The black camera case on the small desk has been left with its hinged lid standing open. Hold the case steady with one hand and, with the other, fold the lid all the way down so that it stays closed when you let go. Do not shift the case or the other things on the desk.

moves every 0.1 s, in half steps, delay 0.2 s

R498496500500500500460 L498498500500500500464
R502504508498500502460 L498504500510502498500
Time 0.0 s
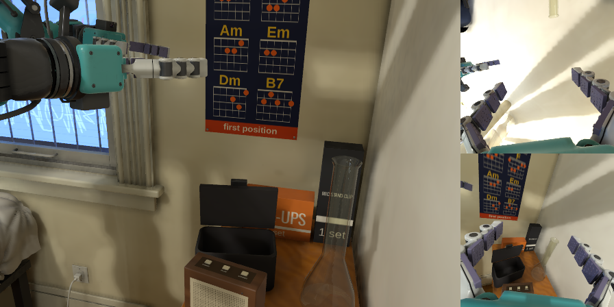C521 R478521390562507578578492438116e364451354 L455522457584507446552513584116e343453442

R509514522494500504460 L500516502528504491500
R518528539488502507500 L504530506547506484500
R525538557482502509460 L506544508565510479500
R527546567478502507460 L508554510575514476500
R529548569476500505460 L506560510581518476500
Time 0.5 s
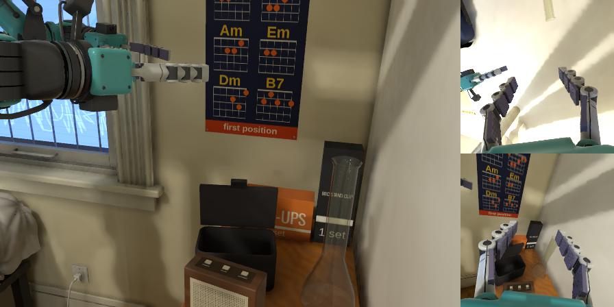C521 R480524394563512577578491438071e365451353 L456526458583512446555495584080e344454443

R529548569474498503460 L508562510581520476500
R531548569470498499477 L508562510581522474500
R529548569468496498500 L508564510579526474500
R529548567466494496500 L509566512577528476500
R529548567466492494500 L509568512577530476500
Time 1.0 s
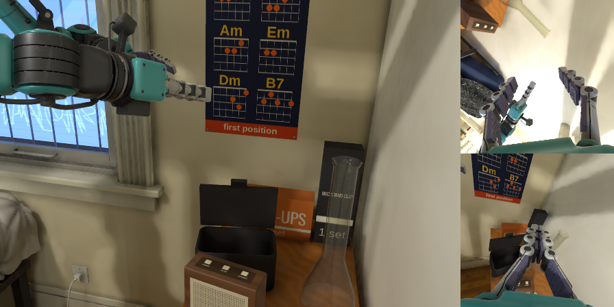C521 R486534408562526574578484440000e374451352 L458538460580527446558445560080e349456446

R531546567464492492500 L509570512577534476500
R529546565464490492500 L511572512575536476500
R529546565464488492500 L511574512573538476500
R529546565464488494500 L511576512571540479500
R529548565464488494500 L511578512571542479500
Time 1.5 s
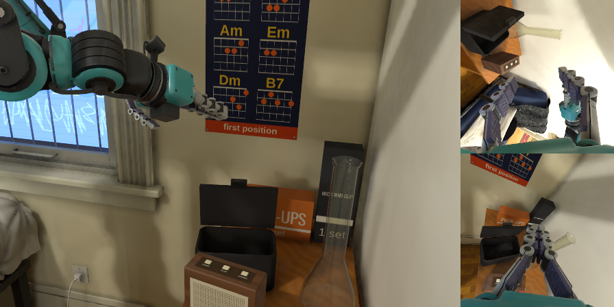C521 R494546424560543568580463453000e386451356 L461555463574544449551414499080e356459451

R529548565464488496500 L511580512569546479500
R529548565466488500500 L513582511567548479500
R529548565468488502500 L512586509565550481500
R529550565470490505500 L514588509565550481500
R529550565470492507500 L514592509563552481500
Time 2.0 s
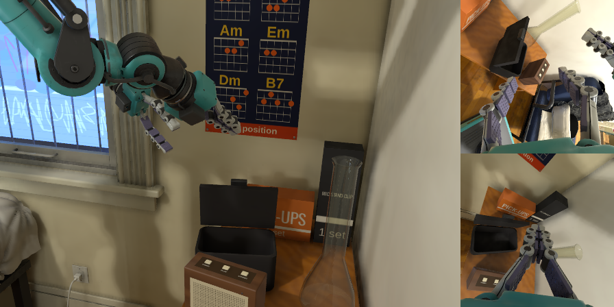C521 R501557438556558559582450472000e397455364 L464573465566558452525423442080e366465456

R531552565470494509500 L514594509559554483500
R529552563473496513500 L516598509557556483500
R529554563473500515500 L518602507555556485500
R529554561475502519500 L520608505553556485500
R529554559475506523500 L520612501549556486500
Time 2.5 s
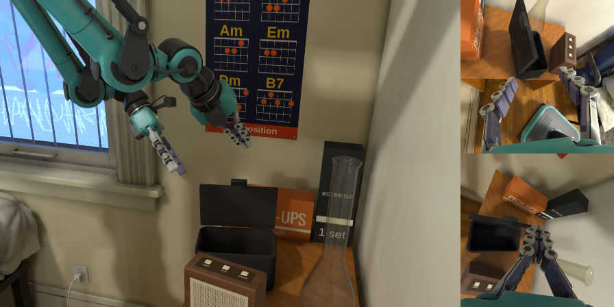C521 R508570453548574548587452487000e409461375 L467595467556570456485456411080e377475461

R527552553475510527500 L522614499545554488500
R524552545473516529500 L522614497542550490500
R518544533475518527500 L522604491534544492500
R513534519479518523500 L519590489526534493500
R506520510487514515500 L514562489516522495500
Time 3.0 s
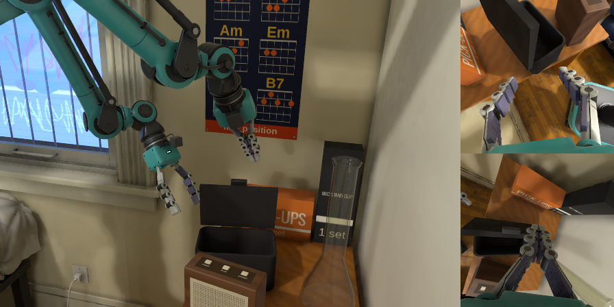C521 R514582465535589529594467489000e420473388 L473620468547579462447491416080e391491464

R500508502492508508500
L500508496504504500500
hold
hold
hold
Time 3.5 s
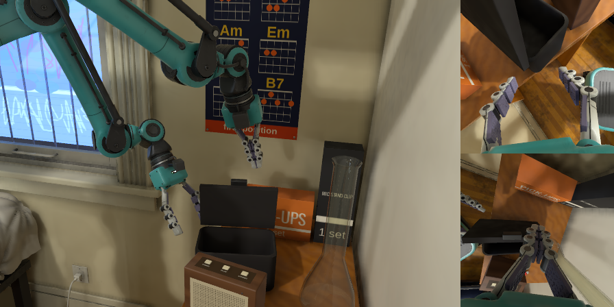C521 R515586467528594519595475484000e425480394 L475631466544582463436500423080e397502464

hold
hold
R500494498 L498492500
hold
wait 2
L500500498
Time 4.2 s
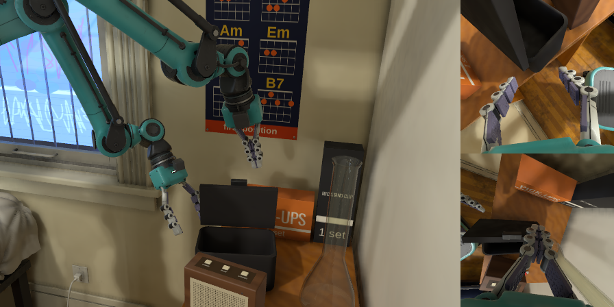C521 R516586466528594519595474484000e425480394 L475630466544582463436500424080e397501464

R498504502 L510514492
R500512504502498500500 L521532485
R502522504 L529546479
R504526504 L531552476500500500486
R502528502 L527546479
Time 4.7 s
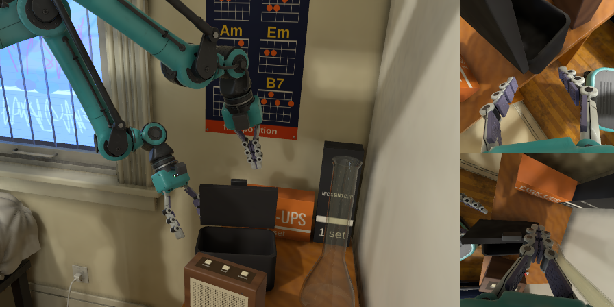C521 R516587467528594519595475484000e425481395 L477634465544582463435500424080e399504464

R500528502 L519534483500500500477
R498530502 L511520487
R498530504 L506510494
R498530504 L502504496
R500530504 L500500498500500500490
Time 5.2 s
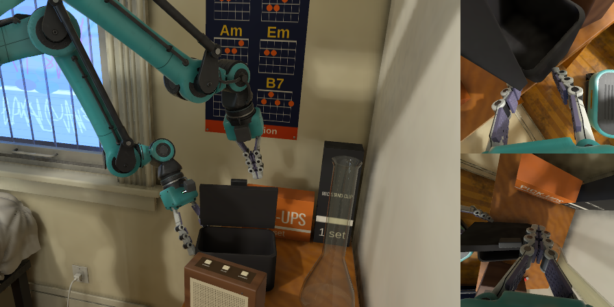C521 R517594468528594520595475485000e427485396 L482642461544582463435500424057e403513462

R500524502
R500518500
R500510500
hold
L500498500500498500497
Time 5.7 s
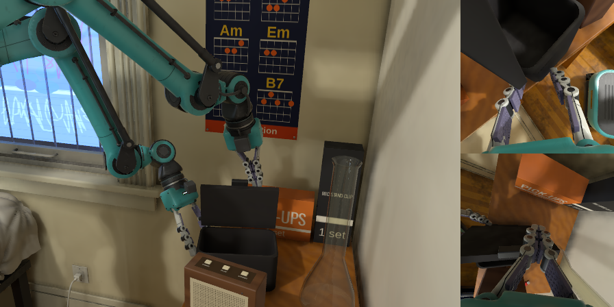C521 R517600469528594520595475485000e429489398 L482643461544582463435500424049e404514462

hold
hold
R497496482
R498498464
R497500442 L500498498
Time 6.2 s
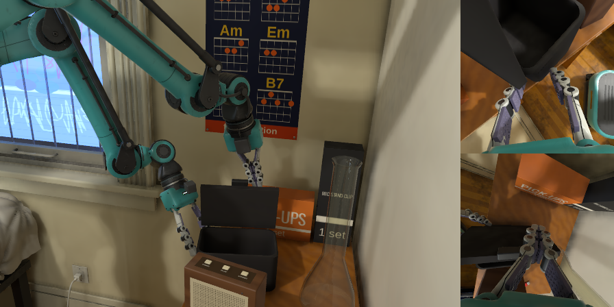C521 R517601469528594520595475485000e430489399 L482643461544582463436500423049e404514462

R497502428 L500498498
R494510420498502500500
R494520414
R494532418
R494542422500500500500
